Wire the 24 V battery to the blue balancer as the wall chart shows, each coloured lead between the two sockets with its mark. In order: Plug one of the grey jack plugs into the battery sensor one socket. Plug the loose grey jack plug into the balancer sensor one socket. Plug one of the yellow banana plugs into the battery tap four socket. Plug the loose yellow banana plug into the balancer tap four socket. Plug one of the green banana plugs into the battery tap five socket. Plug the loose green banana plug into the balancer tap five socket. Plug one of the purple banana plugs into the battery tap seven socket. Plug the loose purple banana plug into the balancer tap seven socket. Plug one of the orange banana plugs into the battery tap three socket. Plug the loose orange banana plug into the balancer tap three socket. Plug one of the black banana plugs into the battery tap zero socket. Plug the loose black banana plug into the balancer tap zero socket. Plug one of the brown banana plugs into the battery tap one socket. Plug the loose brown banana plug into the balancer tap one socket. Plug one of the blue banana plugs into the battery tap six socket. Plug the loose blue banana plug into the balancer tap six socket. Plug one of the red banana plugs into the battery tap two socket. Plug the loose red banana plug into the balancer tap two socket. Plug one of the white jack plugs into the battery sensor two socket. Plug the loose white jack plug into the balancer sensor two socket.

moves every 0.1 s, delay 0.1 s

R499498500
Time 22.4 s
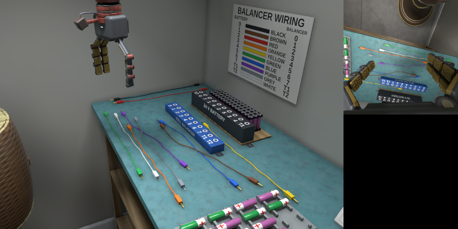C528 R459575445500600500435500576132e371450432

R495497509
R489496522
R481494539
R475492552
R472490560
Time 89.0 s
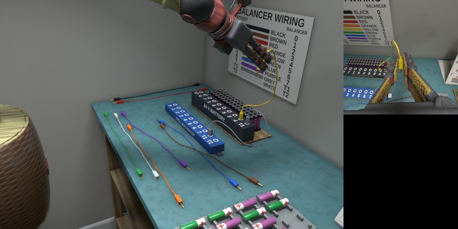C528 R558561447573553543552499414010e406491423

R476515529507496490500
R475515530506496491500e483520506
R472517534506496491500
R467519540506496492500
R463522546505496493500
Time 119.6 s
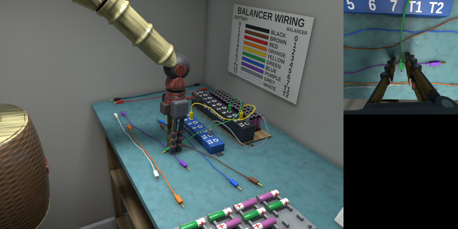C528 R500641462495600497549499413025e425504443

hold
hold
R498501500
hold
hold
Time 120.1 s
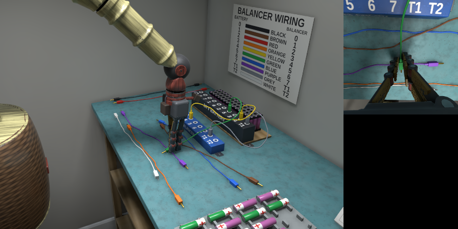C528 R500641462495600497549499413011e425504443

hold
hold
hold
hold
R498486500
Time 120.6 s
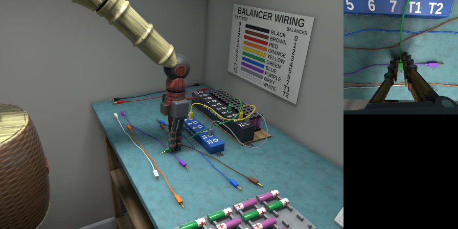C528 R500641462496600497549499413010e425504443

R498470500501500500500
R499451500502499497500
R497442499503498495500
R499437502507495489500
R500438505511492484500
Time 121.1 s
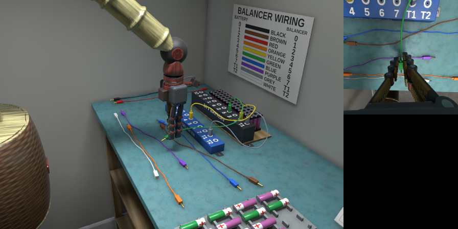C528 R500625462500600499550500413010e417494441

R505443513514490480500
R511450522516490478500
R517462528517490479500
R520472530517491480500
R519482527515493483500
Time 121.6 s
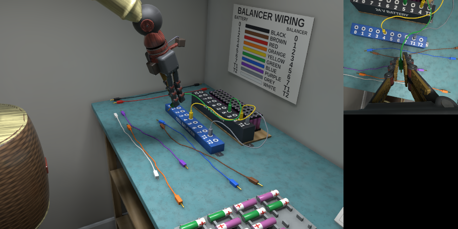C528 R505597472534590528564500424010e393482433

R516487524513494486500
R513490521512495488500
R512491520511496489500
R512495519510496489500
R512498519510497490500
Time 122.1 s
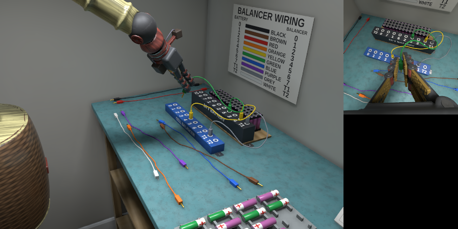C528 R512592483548574547571500429010e389490432

R511502518510498490500
R511506517510498491500
R509512515510499491500
R508518513511499491500
R506531511512500489500
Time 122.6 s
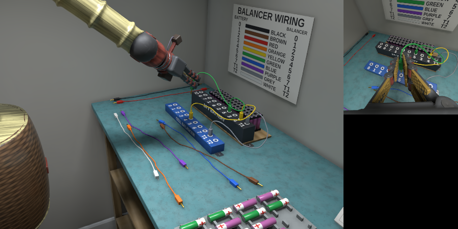C528 R519595493557555561573499432010e396498433

R506543508512500488500e539531507
R504551504510501491500
R502550501507501494500
R500538500
R498524500
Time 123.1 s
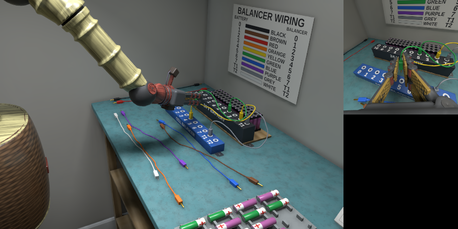C528 R521615496564537568573499432010e409510435

R499511500
R498507500
Re528490505
Re525489505
hold
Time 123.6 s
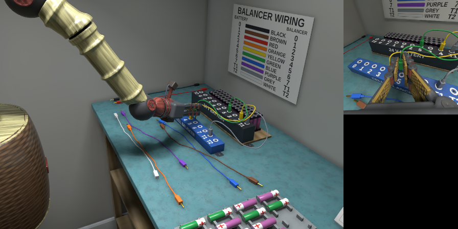C528 R521623496564536568573499431010e413516436

hold
hold
R498500499502500498500e508505501
R497501497505500496500e511508500
R497503496504500496500
R498504497
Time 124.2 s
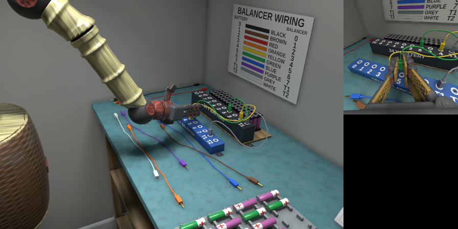C528 R521624495565531569573499431010e414517436

R498503500
R498502500
R499502500
Re517497503
R499501500
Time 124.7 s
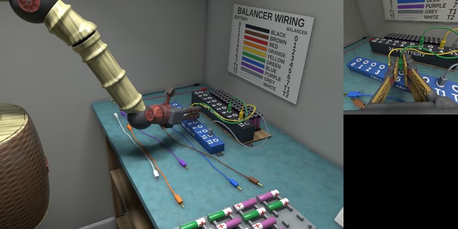C528 R521626495566530569573499432010e416519436

Re517495503
R499500499
R499501500
hold
R498500500
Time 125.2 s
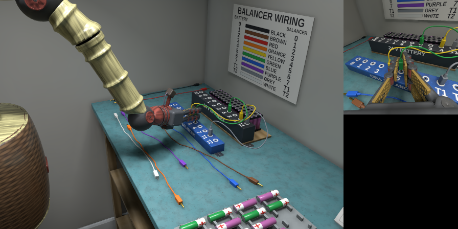C528 R521627495566530569573499431010e419518437

Re520494503
R499501500
R499498500
Re499505499
hold
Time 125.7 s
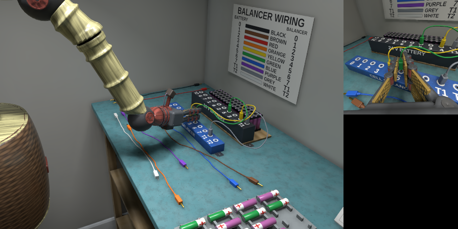C528 R521627495566530569573499431010e420518437

hold
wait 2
R498496500
R499495500
R501496502498500503500
R503498504496500505500
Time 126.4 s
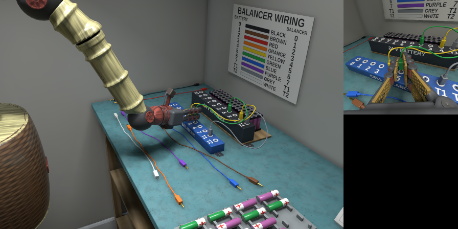C528 R521627495566530569573499431010e419517437

R502500504497500504500
R501501503
R499502501
R498501500
R497501499
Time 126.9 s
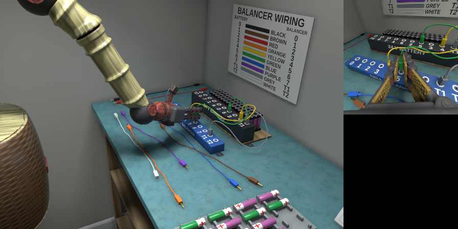C528 R521627496564536568573499431010e419515437

R496501498
R497501499
hold
R498501500
hold
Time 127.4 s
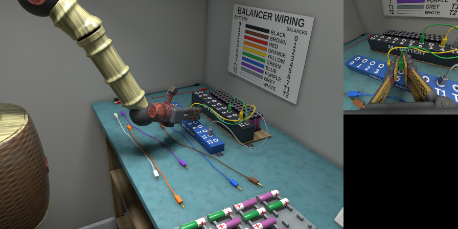C528 R521627495564535568573499431010e419515437

R499502501
R499503501
hold
hold
R498499500
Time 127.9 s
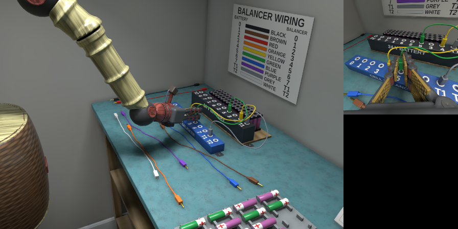C528 R521627495564535568573500431010e420515437

R499496501
R501495503500500501500
R503496506
R503497506
R503499506
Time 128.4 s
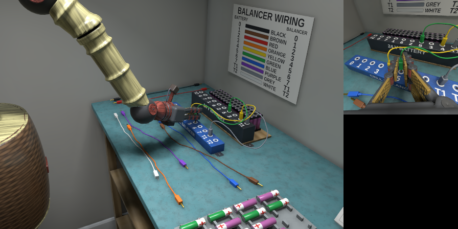C528 R522627496564538567573500431010e419514438

R502499504
R500499502
R498499500
R496499498
R495499497
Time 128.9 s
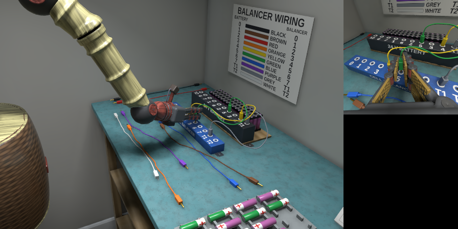C528 R522627496564537568573500431010e420515438

R493499496
R492499495
R492499494
R494500496
R496501499
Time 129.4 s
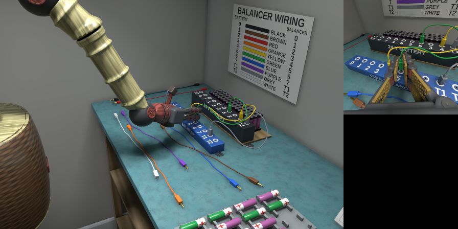C528 R521627495565535568573499431011e419515437

R499501502
R500501503
R500502502
R500503502
hold
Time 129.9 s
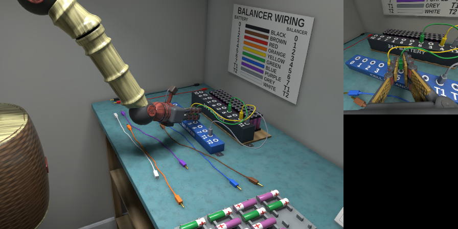C528 R521627495564536568573500431010e419514437

hold
hold
R499502501
R498502500
R498504500
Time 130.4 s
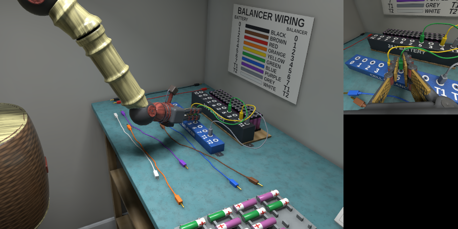C528 R521627495564536568573500431010e420515437

R498506500
R498508500
R498508500
R498509500
R498511500
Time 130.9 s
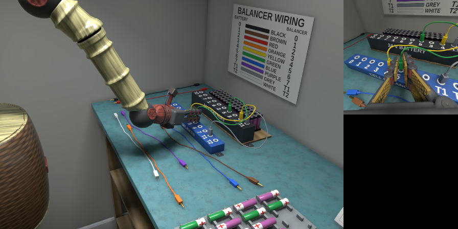C528 R521629495564535568573500431010e420516437

R498513500
R498515500
R498517500
R500499500499500501500
hold
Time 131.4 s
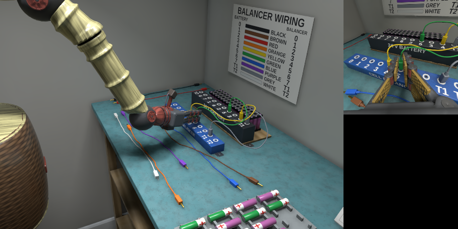C528 R521629495565533569573500432010e422518437

R499498501
hold
hold
hold
R499498501499500501500
R499497501
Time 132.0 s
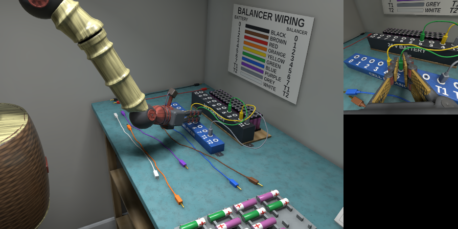C528 R521629495564535568573500432010e421517437

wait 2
R499497500
hold
R499499499
R499501499
R499504499
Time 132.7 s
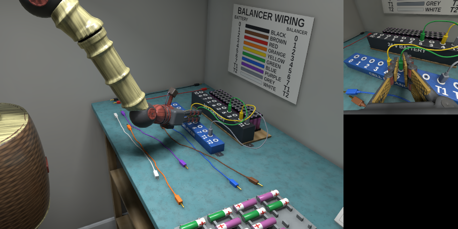C528 R521629495564536568573499432010e421516437

R498506499
R498509499
R498511499
R498514499
R498516499
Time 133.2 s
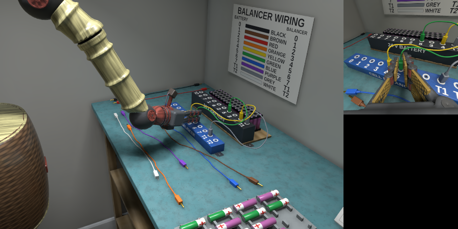C528 R521629495564534569573500432010e421517437

R498519499
R501499500500500500500
hold
R501496500
hold
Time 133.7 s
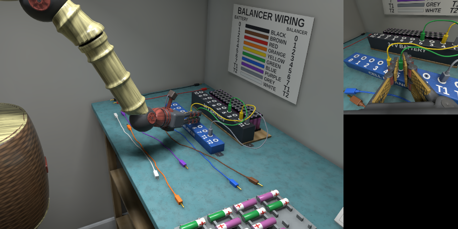C528 R521630495564534569573500432011e422518437

hold
hold
hold
R501495500
hold
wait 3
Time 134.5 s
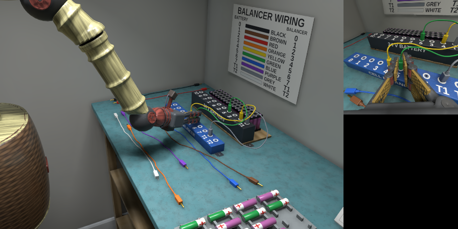C528 R521630495564534569573500432010e421518437

R501497499
R500499499
R500502499
R500504499
R500507499
R500509499
R500511499
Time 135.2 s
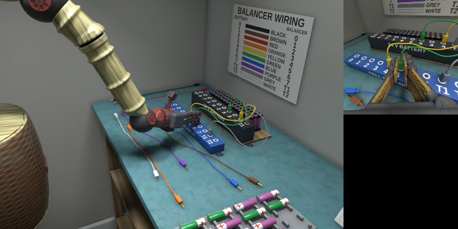C528 R521630495564532569574500432010e422519437

R500514498
R499516498
R499518498
R501499500499501502500
hold
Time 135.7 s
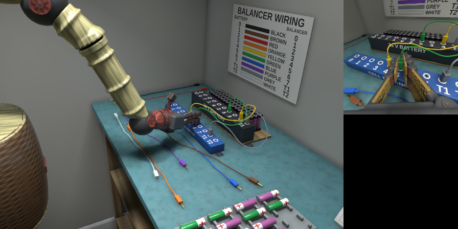C528 R521630495565530570574499433010e423521437

hold
R501500499499500500500
hold
hold
R500499499498501501500
hold
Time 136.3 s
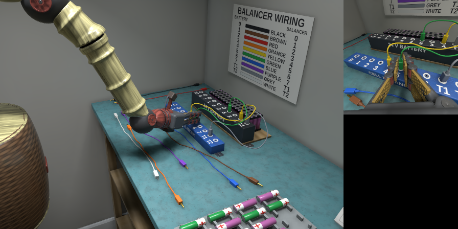C528 R521630495564532570574500432010e422519437

hold
R499498499500500500500
hold
hold
hold
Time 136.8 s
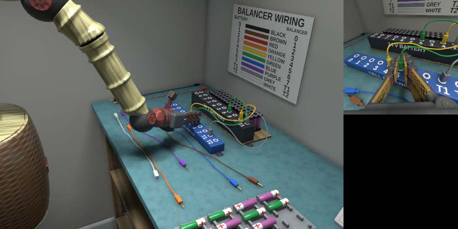C528 R521630495564533569573499432010e422518437

R499498499500500500510
R499498499500500500508
hold
hold
hold
hold
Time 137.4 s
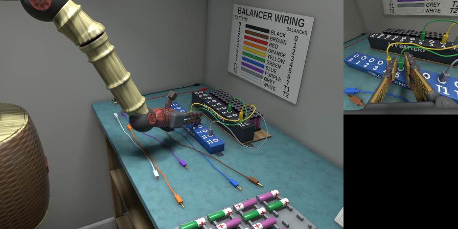C528 R521630495564533569573499432019e422518437

R498498499
R492493492499501501500
R485485483498501502506
R481469477496498503500
R481456476495495503500
R487456479493491505500
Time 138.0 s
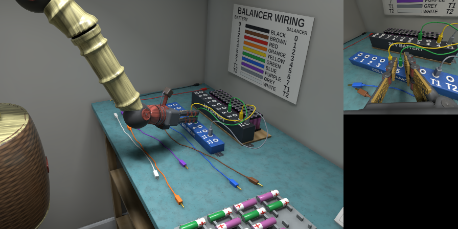C528 R516625489563537568573499432019e417510434

R491470481490487509500
R497482482487484510500
R499488482485483510500
R499491482484482509500
R498492482483481508500
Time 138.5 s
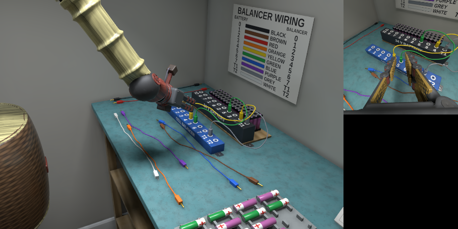C528 R512611480542556571586499450025e416491428

R497494482482481507500
R497495481480480507500
R497497480478478506500
R498498479476477504500
R497500478475477502500
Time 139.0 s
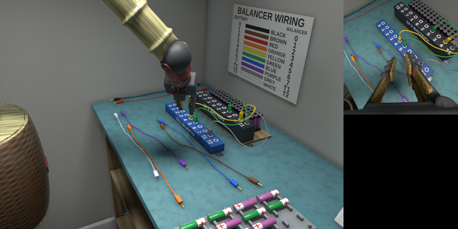C528 R511608469508583555599500486025e426483428

R497499477474476500500
R495500477474476498500
R495500478475476496500
R494501477475476493500
R494502476476476491500
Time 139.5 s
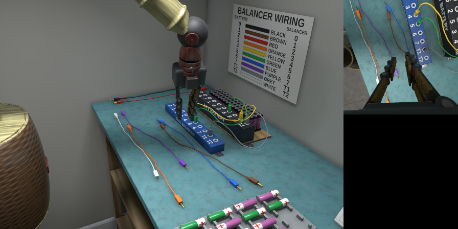C528 R510609459496598520597500523025e427480434

R494504472478478491500
R493507468481481491500
R494510470487486493500
R496511475493492496500
R499508484497497498500
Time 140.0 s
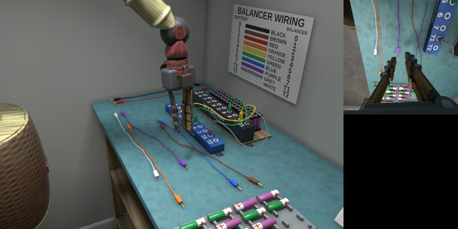C528 R507613445509599487583500555025e420477438

R499503493
hold
hold
hold
hold
